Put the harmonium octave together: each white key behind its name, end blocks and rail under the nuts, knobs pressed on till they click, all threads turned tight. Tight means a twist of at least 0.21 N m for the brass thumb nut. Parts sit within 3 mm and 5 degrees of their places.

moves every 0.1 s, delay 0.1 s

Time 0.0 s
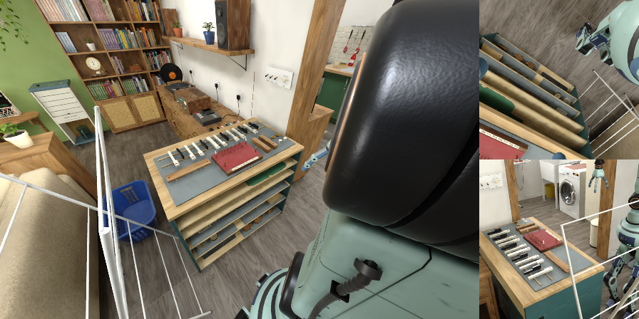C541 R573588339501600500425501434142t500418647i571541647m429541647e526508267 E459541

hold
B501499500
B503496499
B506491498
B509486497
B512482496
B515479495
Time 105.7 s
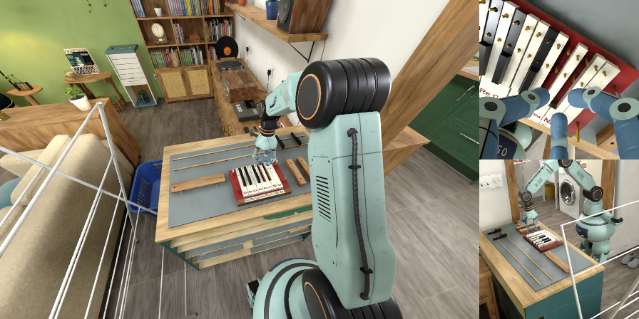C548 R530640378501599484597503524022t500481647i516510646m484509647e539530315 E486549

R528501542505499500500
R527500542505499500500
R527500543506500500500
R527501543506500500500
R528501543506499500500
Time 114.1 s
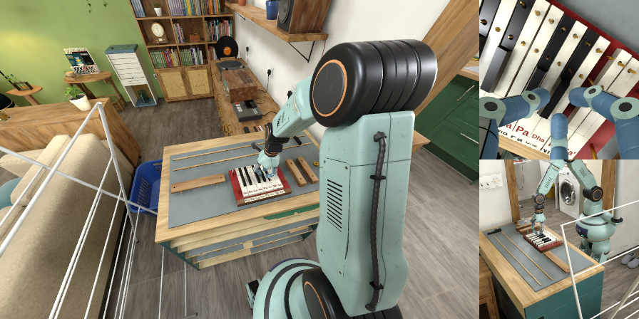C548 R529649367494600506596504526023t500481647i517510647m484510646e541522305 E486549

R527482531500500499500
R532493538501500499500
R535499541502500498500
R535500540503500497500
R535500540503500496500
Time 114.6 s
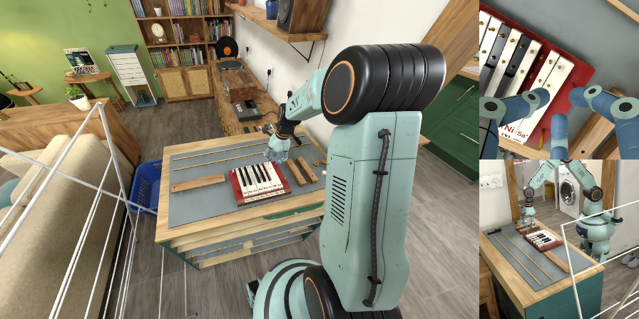C548 R541641381495600507597503526023t500481647i517510647m484510646e547525310 E486549

R535500540503500496500
R534500540503500497500
R534500541503500496500
R534501540503500496500
R535501540504500497500
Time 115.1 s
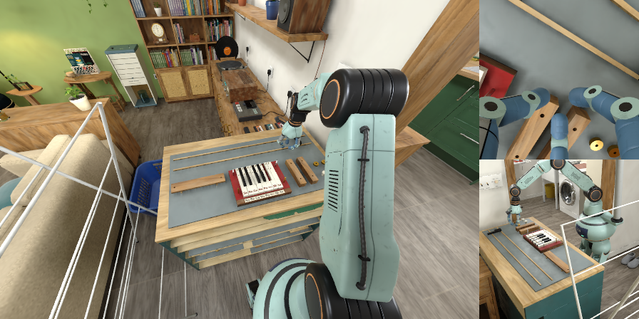C548 R562640406502599512596495526023t500481647i517510647m484510646e554537322 E486549

R535500541504500497500
R535500540503501497500
R534505540502500497500
R533511539502500498500
R525519531
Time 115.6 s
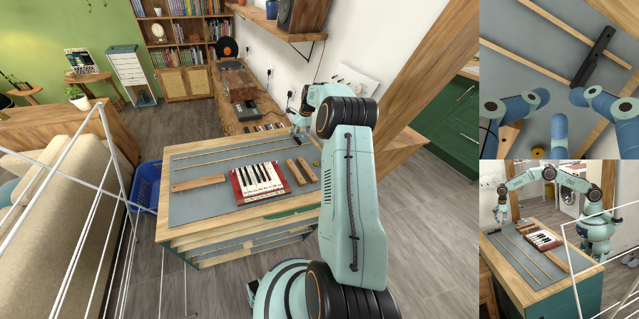C548 R582641428507598516596489525023t500481647i517510647m484510646e563557335 E486549

R514526517502500499500
R506522508
R502509503
R500502501
hold
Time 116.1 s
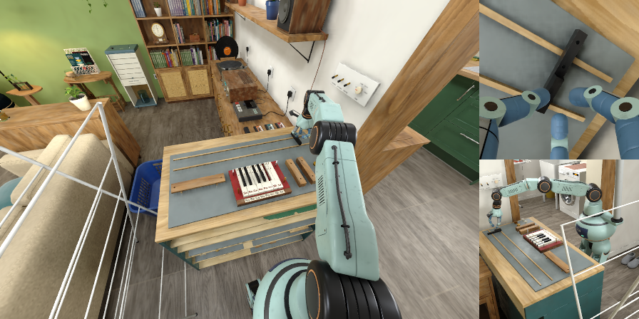C548 R589651436508598517596487525023t500481647i517510647m484510646e568577341 E486549

hold
R500509500t500498500i501500500m498501500
R501518500
R501519500
R500513500
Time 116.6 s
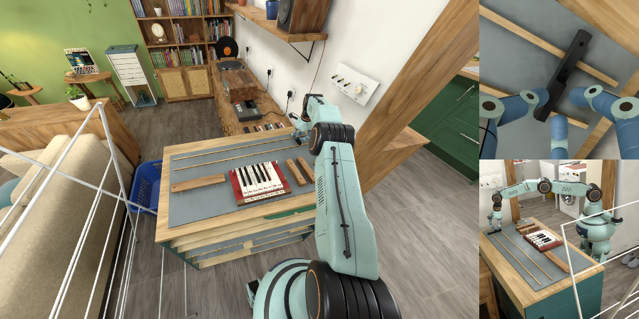C548 R589656436509598518596487525025t500479647i518510647m482511646e568578341 E486549

R500506500
hold
R500500500
hold
Rt500506500i495498500m504497500
hold
Rt500506500i495497500
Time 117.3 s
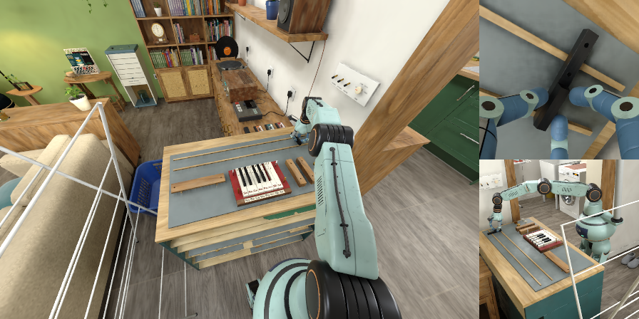C548 R589658436509598518596487525024t500480647i517510647m483510646e568580342 E486549

Rt500501500i495497500m504497500
Ri500499500m504497500
Rt500500499m505497500
Ri501500499m505497499
Rm506496499
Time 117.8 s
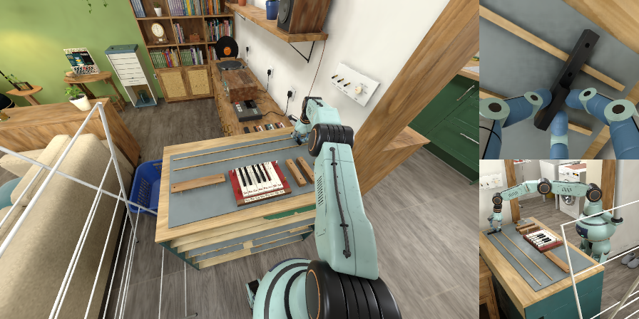C548 R589658436508598518596487525016t500483647i513508647m487508647e568580342 E486549

Ri499499499m502498499
Rt500506498i495496498m504496497
Rt500507497i494496497m505496496
Rm504496497
Rt500505498i496497498m504496497
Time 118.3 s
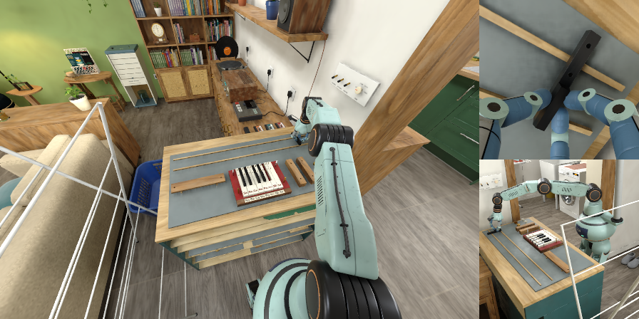C548 R589658436508598518596487525012t500483647i511507646m491507646e568580342 E486549

hold
Rt500505498i498497499
R500498500
R500486500
R499472499
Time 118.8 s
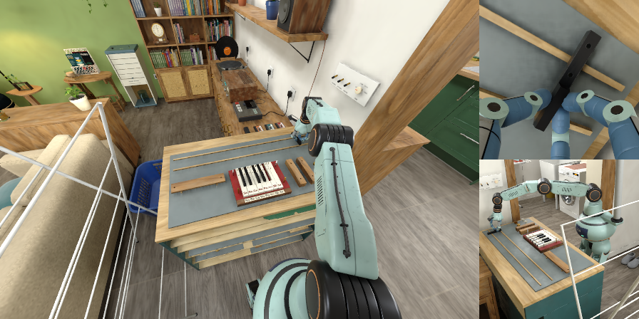C548 R589658436508598518596487525010t500483647i509506645m492506645e568580341 E486549

R495461493
R488459485
R479470474499499501500
R471485464499499502500
R468495459499500502500
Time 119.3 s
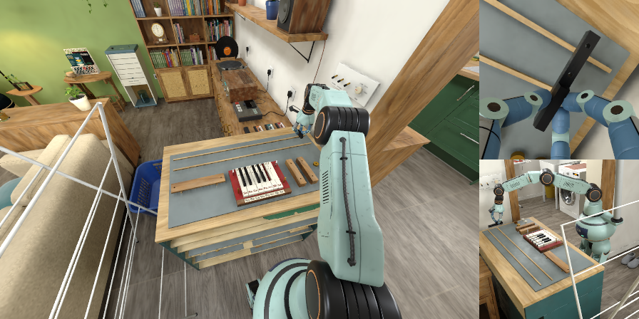C548 R584641430508598518596488525010t500483647i509506645m493506645e564559335 E486549

R468499458499500503500
R468501458499499503500
R467500458499499503500
R467500458499500503500
R468500458498500504500
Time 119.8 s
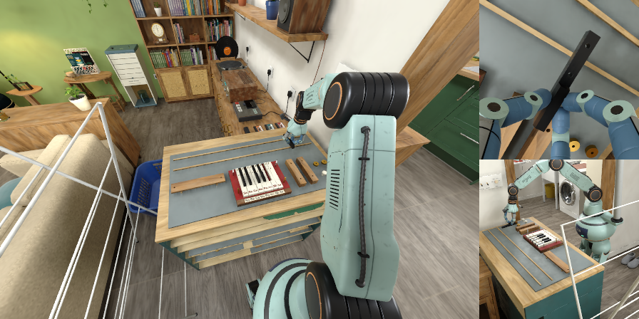C548 R566639408503598518596492527010t500483647i509506645m493506645e556535321 E486549

R467500458
R468500459499499503500
R467501459499499503500
R467501459
R468502459499500501500
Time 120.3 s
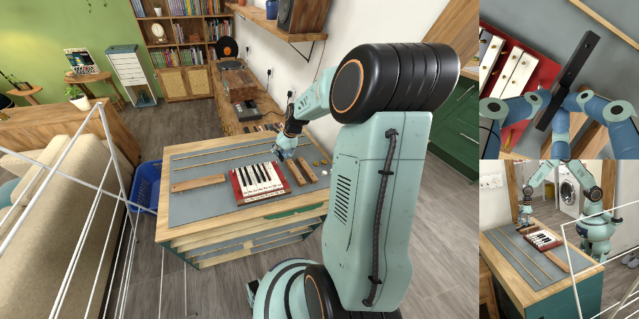C548 R550639387498598517596497527010t500483647i509506645m493506645e549522307 E486549

R471505463
R481515476
R491523488
R497517497
R500505500
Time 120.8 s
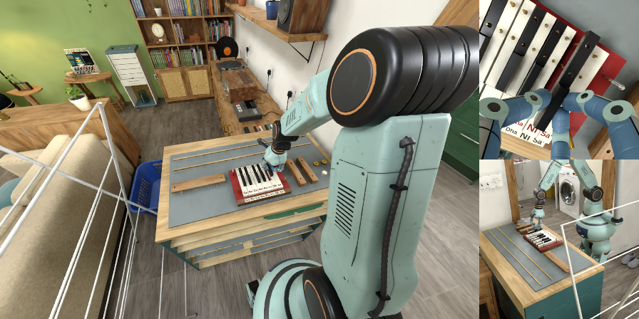C548 R536646369497599517596498528010t500483647i509506645m493506645e544519301 E486549

hold
hold
R500501500501500503500
R500503500503500505500
R501506499504500504500
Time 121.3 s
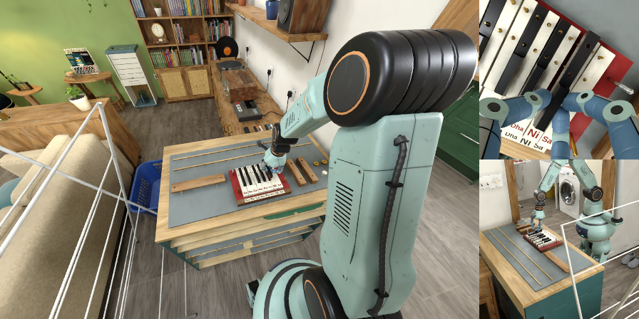C548 R536647369495598517596500528010t500483647i509506645m493506645e544519302 E486549

R500508499503500502500
R500508500
R500508501
R500508500
R500507500
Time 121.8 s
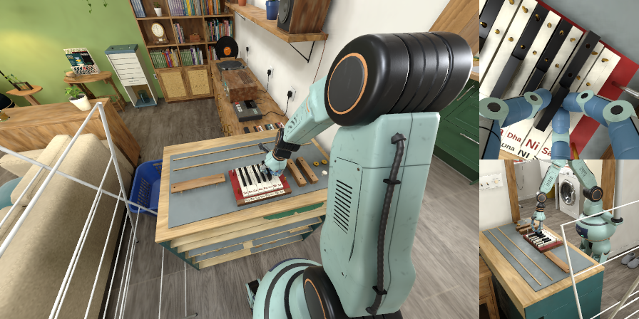C548 R536651369491597521596503528010t500483647i509506645m493506645e545520303 E486549

R500505500
hold
hold
hold
Rt500503499i499499499m501498499
Rt500501500i499500500m501500500
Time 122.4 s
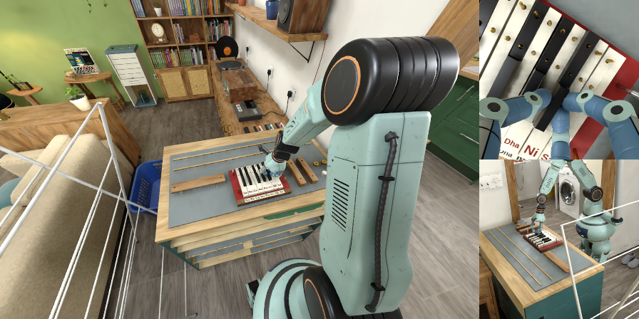C548 R536653369491597521596503528010t500483647i509506645m493506645e545521305 E486549

Rt500498500i502501500m498501500
Rt500496500i504502500m496502500
hold
Rt500499500i504501501m495502501
Rt500501500
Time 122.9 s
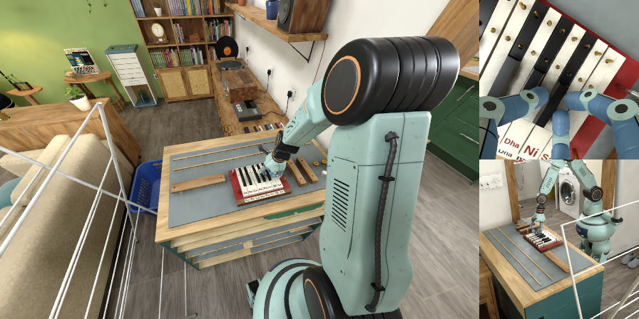C548 R536653369491597521596503528017t500479647i512508645m489508645e545521305 E486549

hold
R500496500i501501500m498500500
R500488500i502501500m498500500
R500483500m498500500
R500482500m498500501
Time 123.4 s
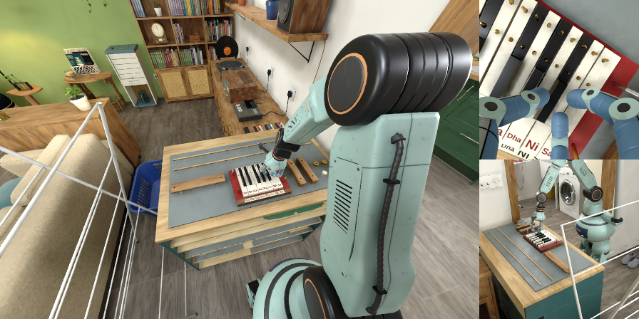C548 R536650369491597521596503528021t500480647i515509646m486509646e545520303 E486549

R500486500i501500501
Rt500501499
hold
hold
R500500500
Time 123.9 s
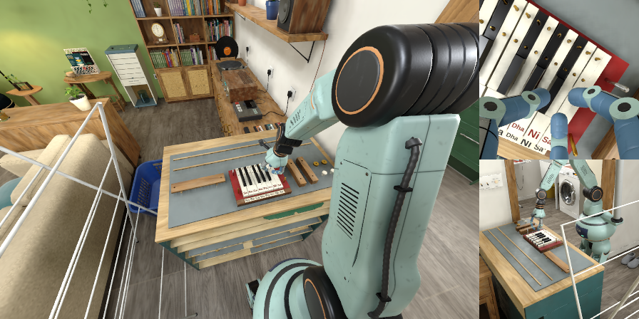C548 R536645369491597521596503528022t500481646i516509647m484509647e545518299 E486549

R502498500t500494501i505503500m495503500
R510491502t500482501i515509500m484509500
R521485505t500483500i515509500
R536488508498500499500
R548496511496501498500
R552500513494501498500
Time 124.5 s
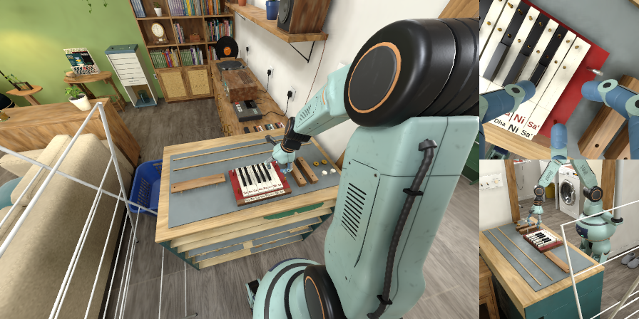C548 R545641371492598520596502528055t500464647i530518647m470517647e549517298 E486549

R553500513493500497500
R552500513492500496500
R552502513492501496500
R551508512493501496500
R545516511495501497500
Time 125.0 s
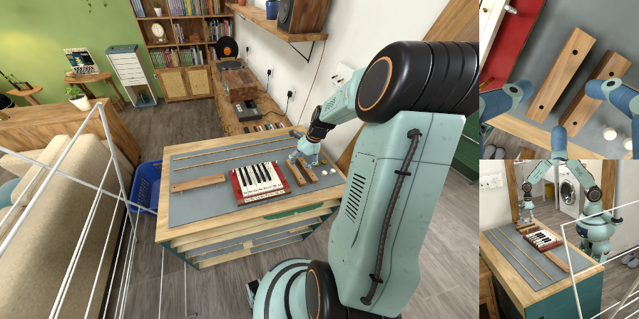C548 R574641378497600506596501526058t500463647i532519647m468518647e560524307 E486549

R529525507497500498500
R514528503499500498500
R504518501
hold
hold
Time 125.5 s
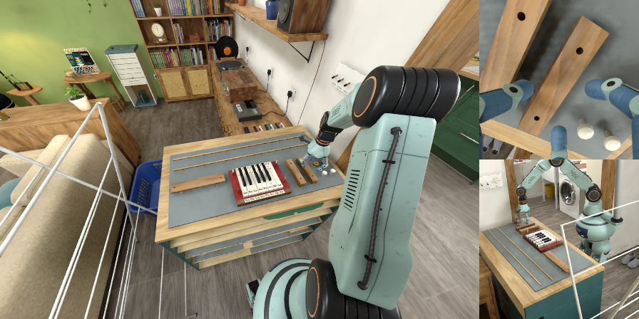C548 R589652380500600501597499526058t500463647i532519647m468518647e567533316 E486549

hold
R501510501
R502519502
R501518502
R500512501
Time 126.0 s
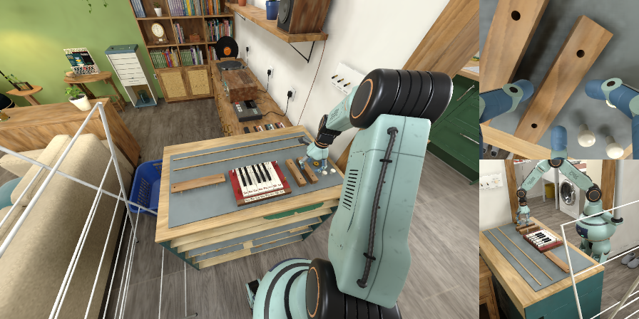C548 R589656381501600501597499526058t500463647i532519647m468518647e568535319 E486549

R500506500500499500500
R500502500
hold
hold
Rt500505500i495497500m505497500
hold
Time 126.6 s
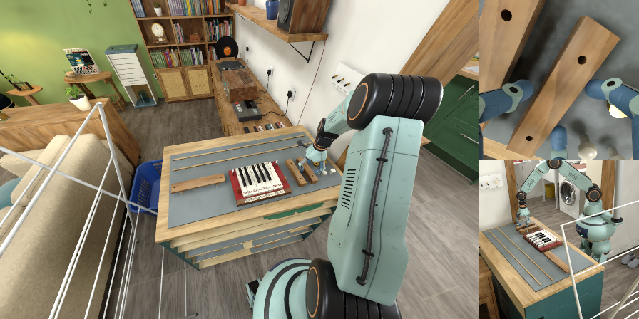C548 R589660381501600501596499527058t500463647i532519647m468518647e568537320 E486549

Rt500505500i495497500m505497500
Rt500505500i495497500m505497500
Rt500505500i495497500m505497500
Rt500499500i495497500m505497500
Rt500499500i495496500m500500499
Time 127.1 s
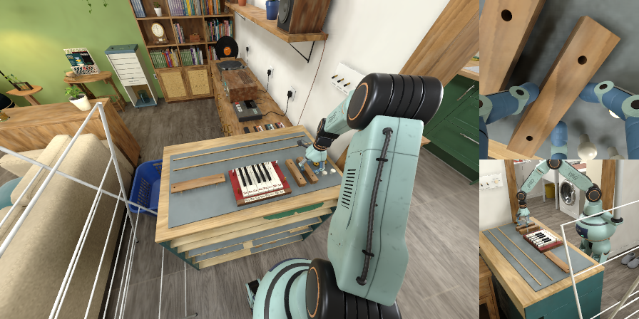C548 R589660381501600501596499526044t500470647i525515647m475515647e568537320 E486549

Ri495496499
Ri499498499m501499499
Rt500505499i496497498m506496499
Rt500509497i492495496m511493497
Rt500510497i491494496m510493496
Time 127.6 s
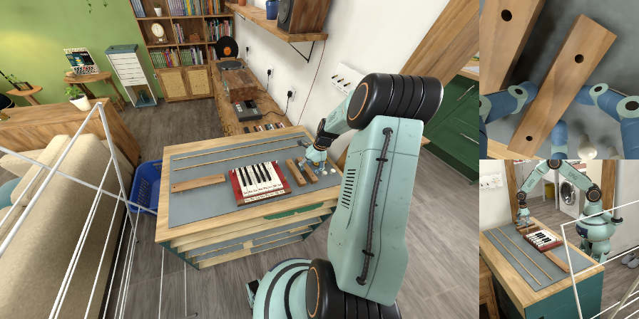C548 R589660381501600501596499526040t500468647i521513647m477514646e568537320 E486549

Rt500510497i493494497m507494497
Ri496493498m503494498
Ri498493499m502494499
Rt500509497
Ri499492498m501493498
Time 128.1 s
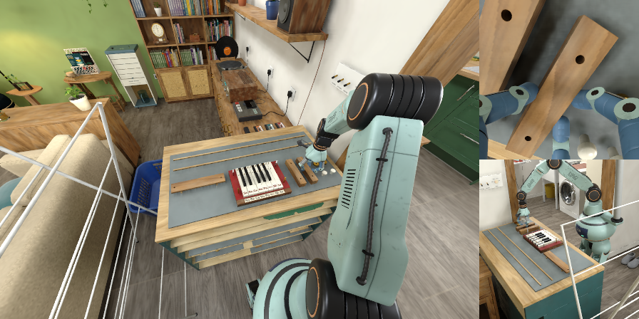C548 R589660381501600501596499526033t500469647i516512645m483512645e568537320 E486549

R500498500
R500488500
R500476500
R498464500i500493499m500494499
R494458500
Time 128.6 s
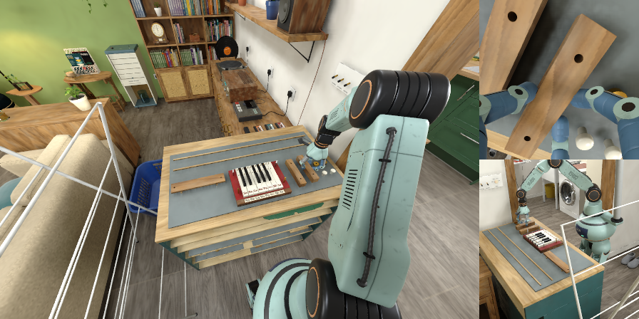C548 R589654381501600501596499526033t500468647i517511645m483511645e568534318 E486549

R482462500500500501500
R470472500m499493499
R460485500
R454495501499500501500
R453499501i494495497m506496498
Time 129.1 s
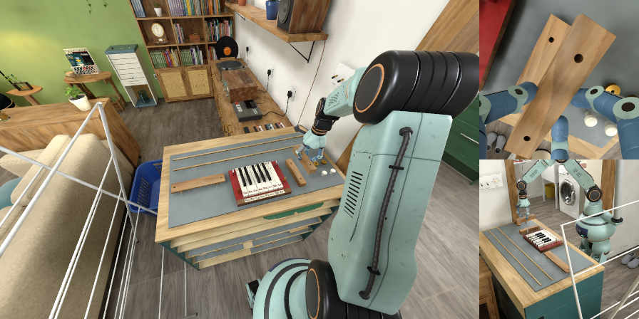C548 R579638381500600502596499526033t500468647i517511645m482511645e560526310 E486549

R456501500
R465504500
R475506500
R488505500i498494498m502494498
R496502500
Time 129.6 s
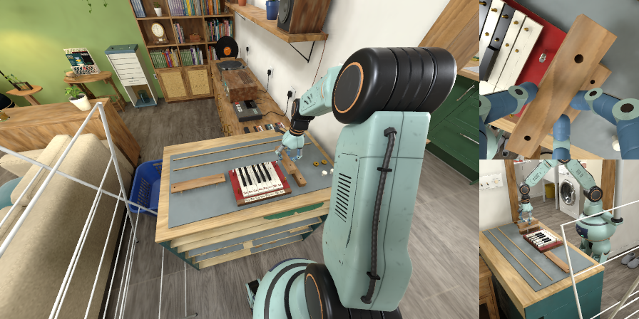C548 R556639381500600501596500526031t500468647i515512645m485512645e552525310 E486549

hold
hold
R498499491500501501500
R496500483m501493498
R495500482
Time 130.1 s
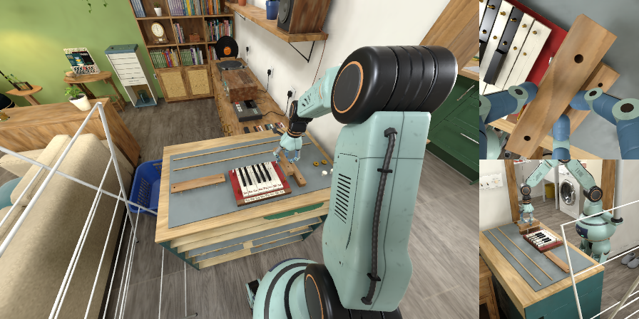C548 R554639379499600501597501526030t500468647i515511645m485511645e551524309 E486549

R496500485i497495498m503496498
R497500490499500501500
R499500495
R500502498
R500504499
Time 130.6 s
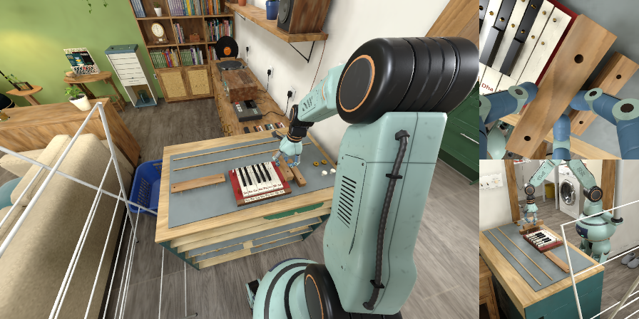C548 R552640373498600500597502526030t500468647i514511645m485512644e550522305 E486549

R500506500
R500505500
R500503500
hold
hold
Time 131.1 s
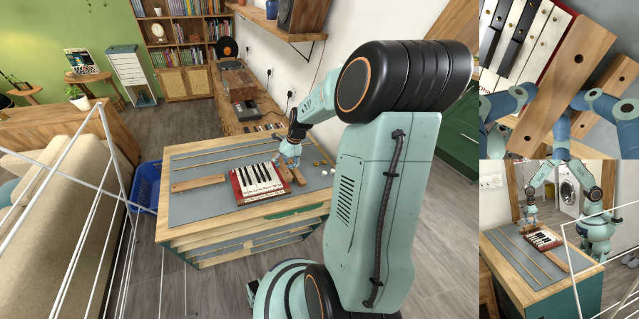C548 R552642373498600500597502525030t500468647i514511645m485512644e550522306 E486549

hold
R500506500
R500512500m502494498
R500515500
R500514500501500500500
R500515500m503496498
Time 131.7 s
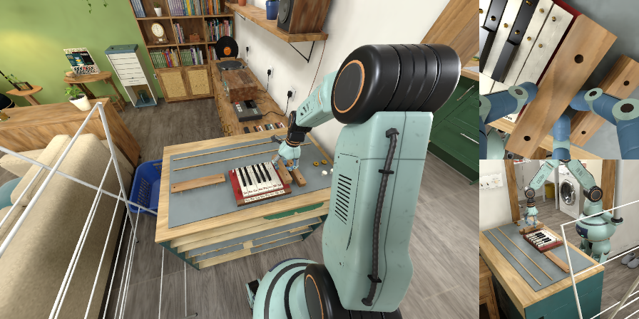C548 R552646373498600500597502525030t500468647i514511645m485511644e551524309 E486549

R500514500
R500511500
R500507499
hold
R500501500
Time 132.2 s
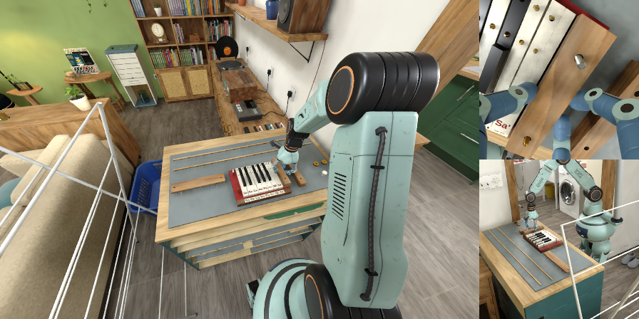C548 R552653373498600501597502525030t500468647i514512645m486512644e551527312 E486549

hold
hold
Rt500507498i498496498m501496499
Rt500503500i499499500m500499500
Rt500499500i501501500m499501500
Rt500497500i503501500m497502500
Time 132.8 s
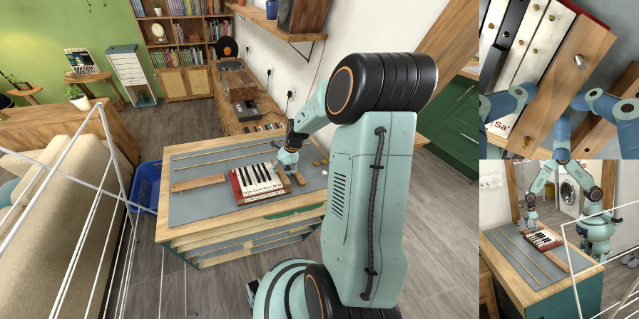C548 R552654373498600501597502526031t500468647i514512645m486512644e551527313 E486549

Rt500495499i505502500m496502500
Rt500494499i513505501m488504501
Rt500498500m489504502
Rt500503500i509503501m491503502
R500497500m495501501
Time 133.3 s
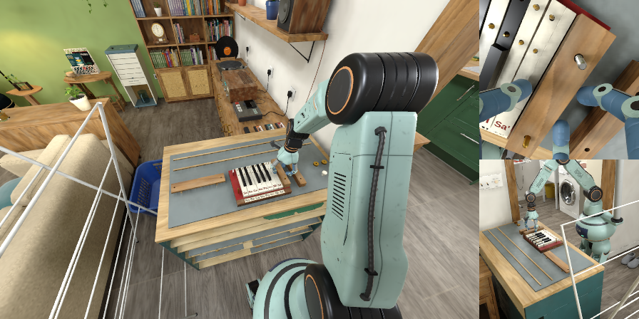C548 R552653373498600501597502526049t500461646i525516646m476516645e551527312 E486549

R500485500t500503500
R503473501
R517472503500500499500t500501500m499500500
R533478506
R542495508500500499500
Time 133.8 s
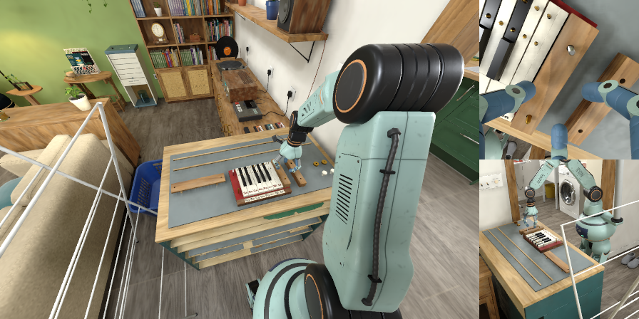C548 R556644373498600501597501526052t500466647i528517646m471517646e552523308 E486549

R542513507500500498500
R529524505
R513527502
R504518501500500499500
hold
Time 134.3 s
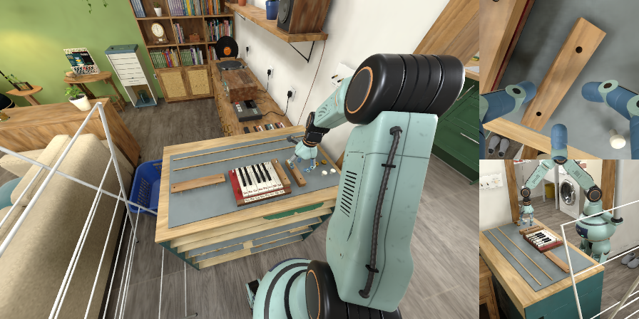C548 R572649376500600501597500526052t500466647i529517646m471517646e559528313 E486549

hold
hold
R500510501t500497500i504501500m497502500
R501519502
R501519502500499500500
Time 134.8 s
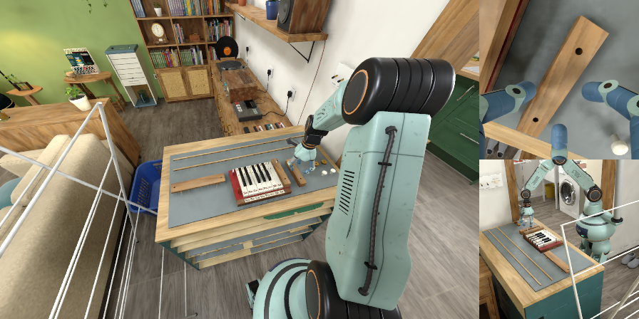C548 R573652377501600501597499526052t500466647i529517646m471517646e560530315 E486549

R500512501
R500506499
hold
hold
hold
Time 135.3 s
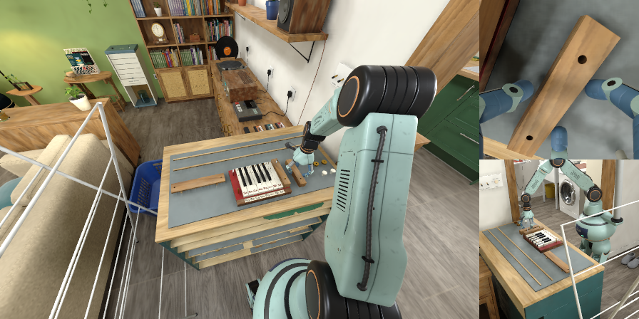C548 R573659377501600501596499526058t500463647i532518646m468519646e560533318 E486549

Rt500505500i496498500m504497500
hold
Rt500505500m504497500
Rt500505500i496498500m504498500
Rt500505500m504498500
Rt500499500i497498500m504498500
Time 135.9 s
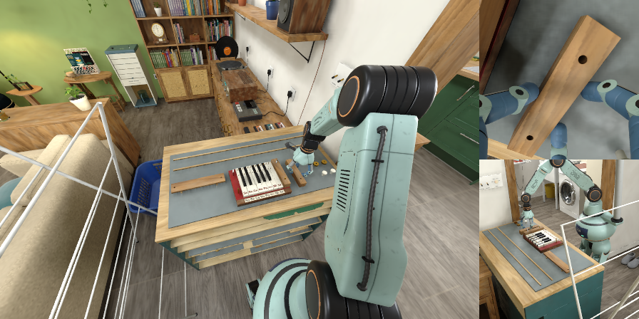C548 R573659377501600501596499526048t500469647i528516646m472516646e560533318 E486549

Rt500499500i497498500m499500500
Ri497498501m499500500
Ri496498500
Ri496497500
Rt500503499i498498499m502498499
Rt500507498i495496498m507496498
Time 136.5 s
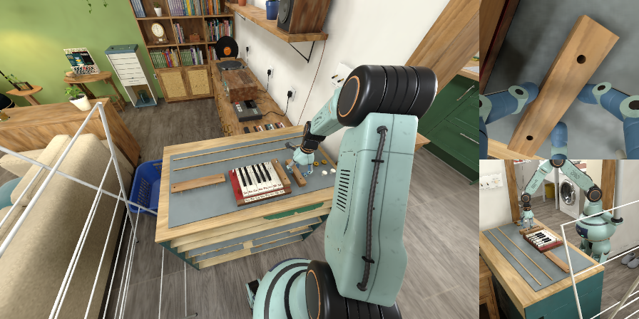C548 R573659377501600501596499526044t500468647i523514647m473516647e560533318 E486549

Rt500510497i492494496m511494496
Rm508495497
Rt500510497i494494497m505494498
Ri496493498m501494499
Rt500509497i497493498
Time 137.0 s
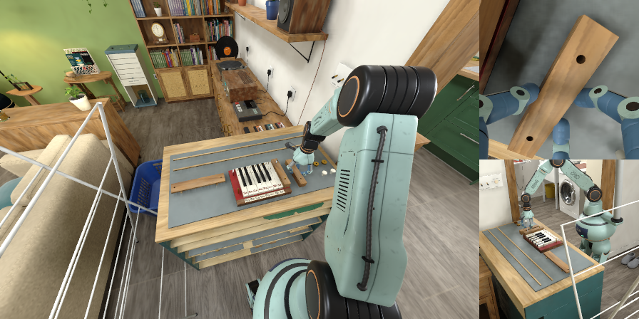C548 R573660377501600501596499526036t500470647i519513645m480514645e560533318 E486549

hold
Ri498492498m501494499
R500492500
R500478500
R497464500
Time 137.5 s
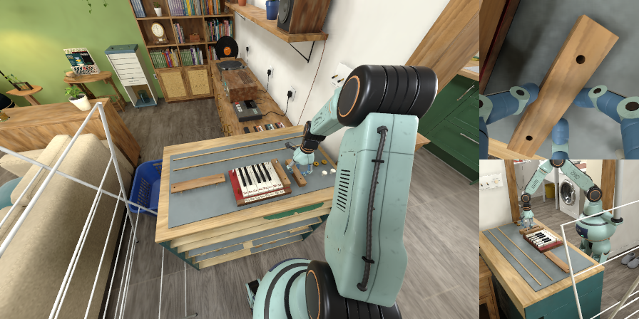C548 R573658377501600501596499526036t500470647i519513645m480513645e560532317 E486549

R493455498i499492499m500494499
R482458495
R466471491
R454486489
R450495488499501501500i499493498m499493499
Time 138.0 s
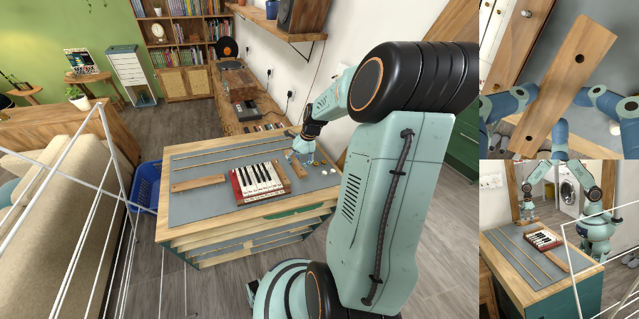C548 R565638375501600501596499526036t500469647i519512646m480513645e554522306 E486549

R449499487
R449500487
R449500487i495496497m505497498
R449500487500500501500
R449500487
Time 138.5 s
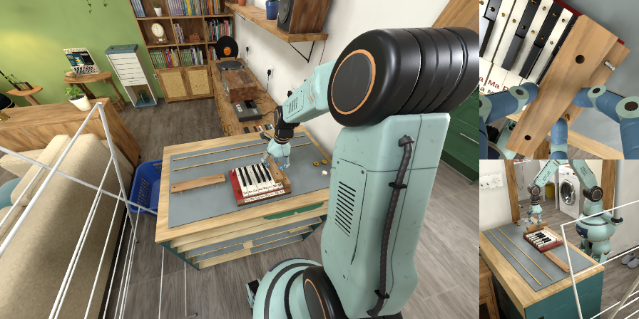C548 R537637368500600501597499526036t500469647i518512645m479512645e544519300 E486549

R449500487
R449500488i497494498m503494498
R448500487
R454502488
R464505491i497495498m503496498
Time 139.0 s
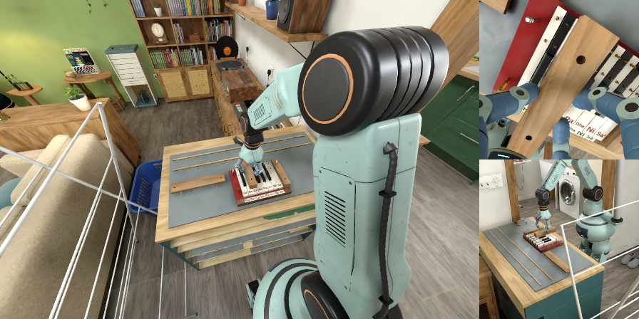C548 R511637361500600501597500526034t500470647i517513644m481513645e533518298 E486549

R478506495
R491503498
hold
R501499500500500501500
hold
